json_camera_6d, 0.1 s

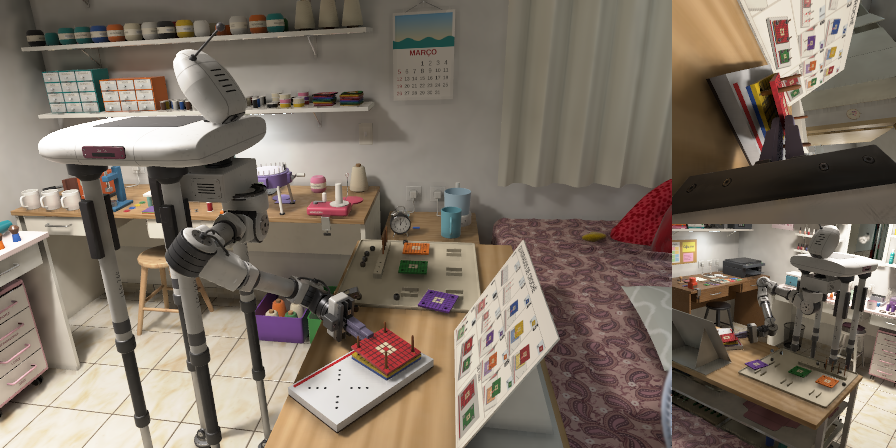R 75 269 1200, 66 36 -66, 5 -89 -45, 5. Base. Camera 723, -5 -94 -34
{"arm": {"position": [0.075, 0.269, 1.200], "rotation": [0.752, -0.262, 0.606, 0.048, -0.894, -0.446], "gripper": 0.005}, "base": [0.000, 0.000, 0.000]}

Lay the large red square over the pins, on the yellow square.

{"arm": {"position": [0.075, 0.269, 1.200], "rotation": [0.752, -0.262, 0.605, 0.047, -0.894, -0.445], "gripper": 0.016}, "base": [0.000, 0.000, 0.000]}
